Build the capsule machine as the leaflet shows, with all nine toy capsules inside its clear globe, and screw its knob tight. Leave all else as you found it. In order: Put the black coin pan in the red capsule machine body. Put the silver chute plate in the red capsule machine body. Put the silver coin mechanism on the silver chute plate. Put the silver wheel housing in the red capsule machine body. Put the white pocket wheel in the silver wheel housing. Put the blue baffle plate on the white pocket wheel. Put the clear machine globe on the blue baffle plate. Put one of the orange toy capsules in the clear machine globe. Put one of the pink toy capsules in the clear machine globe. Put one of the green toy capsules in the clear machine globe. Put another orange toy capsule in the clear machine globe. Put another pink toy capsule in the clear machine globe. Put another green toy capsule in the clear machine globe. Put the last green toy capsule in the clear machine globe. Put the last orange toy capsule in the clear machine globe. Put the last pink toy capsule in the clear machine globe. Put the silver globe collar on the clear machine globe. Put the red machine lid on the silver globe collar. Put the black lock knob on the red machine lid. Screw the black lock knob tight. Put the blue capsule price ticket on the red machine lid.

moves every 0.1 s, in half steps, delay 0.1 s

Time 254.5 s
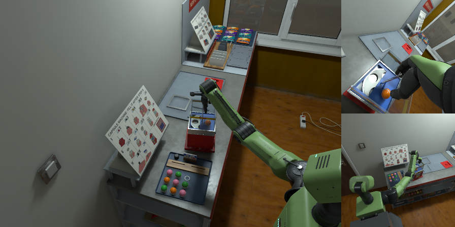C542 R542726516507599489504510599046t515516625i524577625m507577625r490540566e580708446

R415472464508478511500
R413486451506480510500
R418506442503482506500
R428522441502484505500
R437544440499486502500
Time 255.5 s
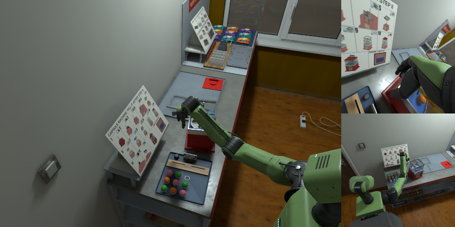C542 R508739489502600494474506596046t515516625i524577625m507577625r490540566e568726432

R464582434496488500500
R466584433495488502500
R466582433495488504500
R469582432495488504500
R470582431494488503500
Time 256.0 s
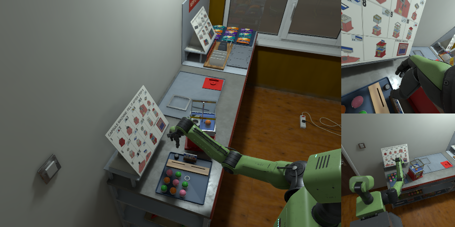C542 R499761472501600490464510593046t515516625i524577625m507577625r490540566e569739421

R474582432494488503500
R475574438494490503500
R479564447495490504500
R483550456495492504500
R489536466496494503500
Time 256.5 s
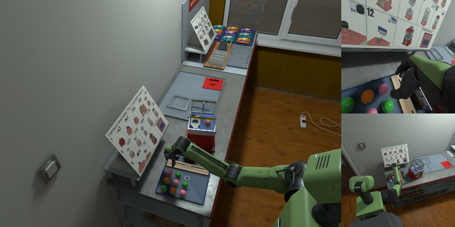C542 R493780456499599485454513588046t515516625i524577625m507577625r490540566e570748412

R495520481
hold
R498500499
hold
R498502499
R501516498
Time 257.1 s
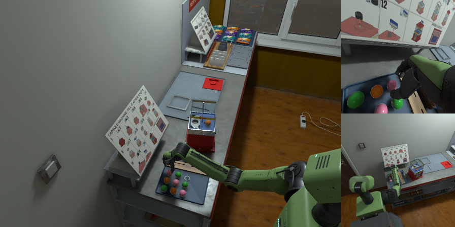C542 R492784453499599483453514587046t515516625i524577625m507577625r490540566e570749410

R501532498499500502500
R501542498
R501542498
R501536498499500502500
R501526498
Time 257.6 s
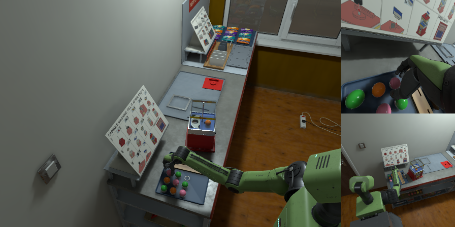C542 R492792452498598483453514587046t515516625i524577625m507577625r490540566e572751408

R501514498
hold
hold
Rt500505500i500496500m500496500
Rt500506500i500495500m500495500
Ri500495500m500495500
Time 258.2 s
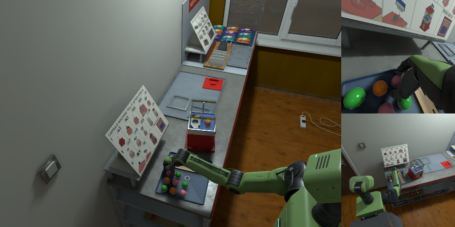C542 R492795452497598483453514587042t515518625i524575625m507575625r490540566e572752408

Rt500505500i500495500m500495500
Rt500504500i500495500m499500500
Rt500505500i500495500m500501500
Rt500501500i500499500m500499500
Rt500505499i499497499m500495499r500500499
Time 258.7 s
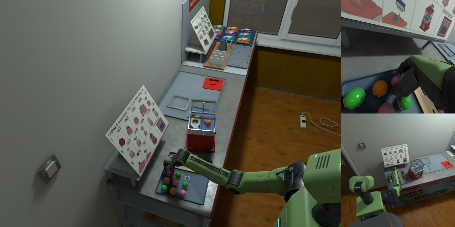C542 R492795452497598483453514587032t515524625i524569626m506572625r490540566e572752408

Rt501510497i499495498m500494498r500500497
hold
Rt501509498m500496499r500500497
Rr500500497
hold
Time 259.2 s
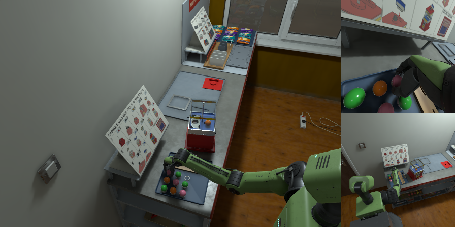C542 R492795452497598483453514587030t515524624i524569625m506570625r490541562e572752408

Rr500500497
hold
R502498501r500501497
R507484508503502499500
R513464518504504497500
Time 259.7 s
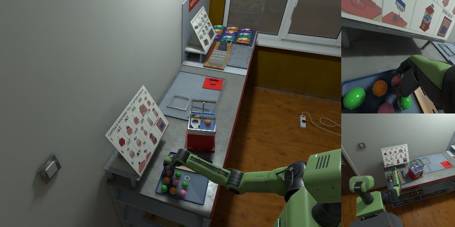C542 R492795452497598483453514587030t515524624i524569625m506570625r490541558e573752409

R520442530505508496500r500501499
R526426540505510496500
R533414544506510494500
R535408545507510495500
R538406547507512495500
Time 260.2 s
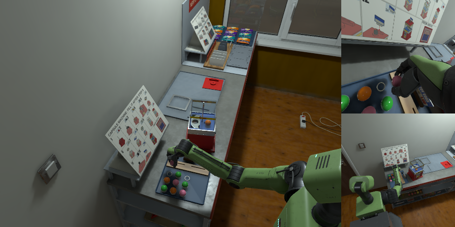C542 R499777462500599488460511591030t515524624i524569625m506570625r490542557e574747416

R538406547507512495500
R539406545507512495500
R542406544507512495500
R543408542507512495500
R546408542507510495500
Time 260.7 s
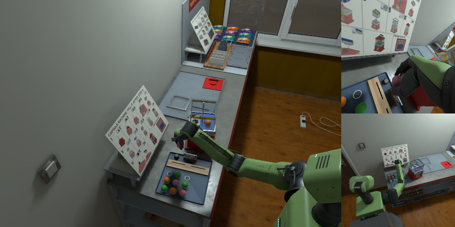C542 R509753474503600494471506595030t515524624i524569625m506570625r490542557e574738427

R546408542506510497500
R547410543506512497500
R549414543506512497500
R550422546506512497500
R551432552506512497500
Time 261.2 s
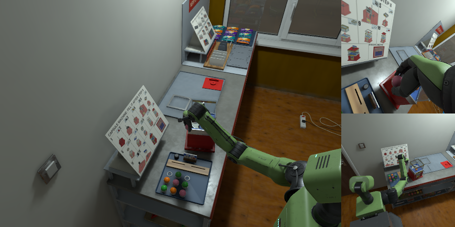C542 R521729485505600500480501598030t515524624i524569625m506570625r490542557e576726437

R556444556505512496500
R563452563503516495500
R571456565501518494500
R578464565499518493500
R579478560497518494500
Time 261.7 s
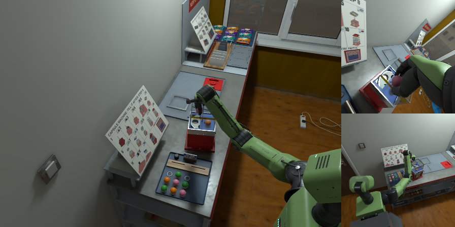C542 R537716501509600501494500600030t515524624i524569625m506570625r490542557e582714445

R565512552492520493500
R548548545488520493500
R526572535485516494500
R510582526487512495500
R499576518489510499500t500510498i499494499m500495499r500501499
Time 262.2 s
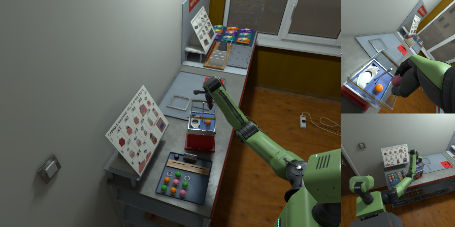C542 R550724513514598489510510599030t515524624i524569625m506570625r490542557e586711448

R493564512493506501500t500511498m500494499
R493548508495504502500
R495536504497504501500t501508499i500496500m500496499
R498518503t500503500i500499500m500499500
R499506502500500500500t500499500i500501500m500501500
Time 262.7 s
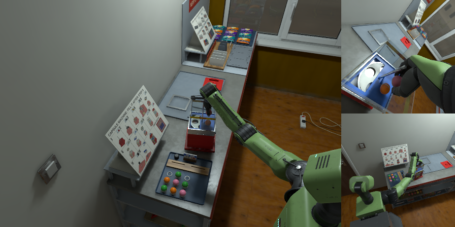C542 R549738515513598482516515598030t515524624i524568626m507569626r490543556e584713447

Rt500498500i500502500m500502500
Rt500497499i500504499m500504499
Rt500496500i500505500m500504500
Rt500495500i500506500m500506500r500498504
Rm500504500r500497506
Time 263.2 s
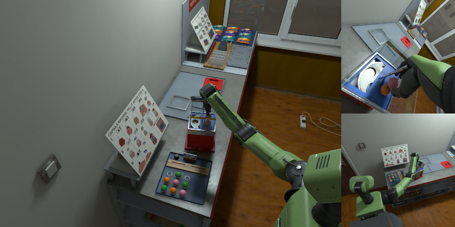C542 R549739516513598482515515598039t515519624i524574625m507574625r490543556e584713447

Rr500498508
hold
Rr500500504
hold
hold
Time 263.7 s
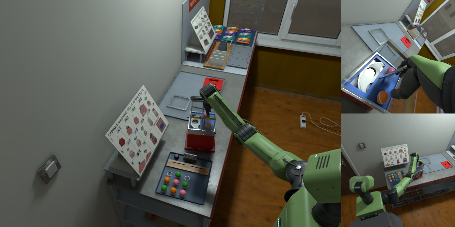C542 R549739516513598482515515598045t515517624i524577625m507577625r490540565e584713447

hold
hold
hold
hold
hold
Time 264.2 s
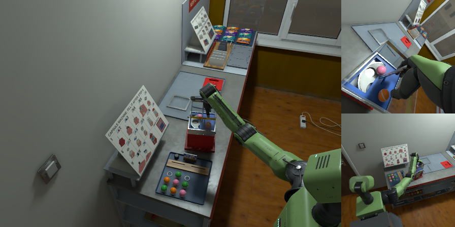C542 R549739516513598482515515598045t515517624i524577625m507577625r490540566e584713447

hold
R498496499
R491480500503496504500
R479462500506490506500
R467442502511484509500
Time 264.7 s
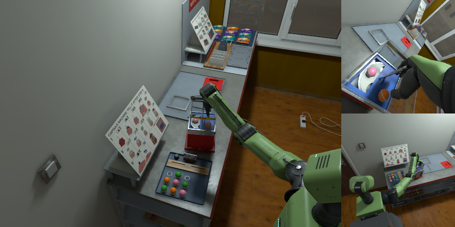C542 R548736516512598484513515598045t515517624i524577625m507577625r490540566e583712447

R458432502512480511500
R446438490512480511500
R437452474510480510500
R434470447508480507500
R436484423505482503500
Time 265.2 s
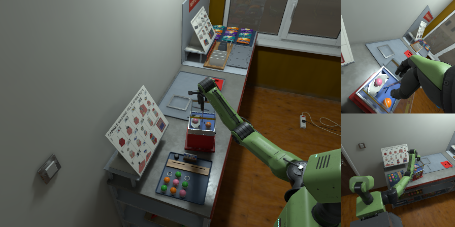C542 R535722513505600495495505600045t515517624i524577625m507577625r490540566e578710445

R443496409502484501500
R452506406499486502500
R458522415497488501500
R461542423497488501500
R462562433497488498500
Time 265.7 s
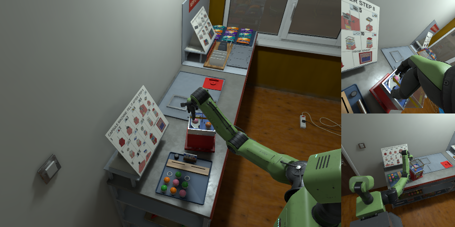C542 R522724490505600498482503598045t515517624i524577625m507577625r490540566e573722437

R464576438497488498500
R467584440496490500500
R469588441496490500500
R470590442496488500500
R472590443495488502500
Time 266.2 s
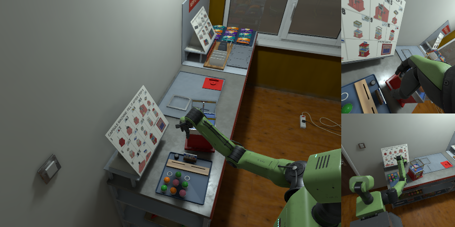C542 R513744474506600495472506596045t515517624i524577625m507577625r490540566e574737428

R475592442495488502500
R476590441494488503500
R478590442494486503500
R479588443494486503500
R482580446494488503500
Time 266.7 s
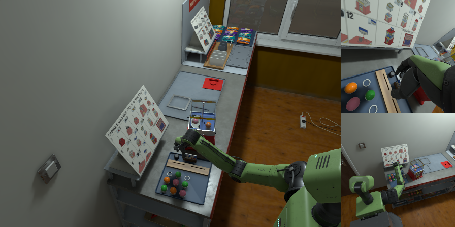C542 R507768459505599490460511591045t515517624i524577625m507577625r490540566e578750416

R485570453494490503500
R488554464495492504500
R491542472496494503500
R495522484
hold
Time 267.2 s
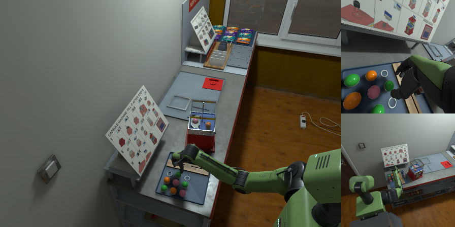C542 R504783449503599486453514587045t515517624i524577625m507577625r490540566e581756409

hold
hold
R500516500
R500534500499500502500
R502544501
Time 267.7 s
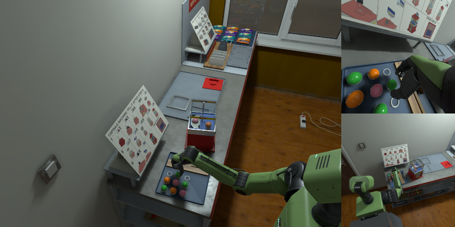C542 R504787449503599486453514587045t515517624i524577625m507577625r490540566e581756409

R502540501
R503536499
R503526499499500502500
R502514501
hold
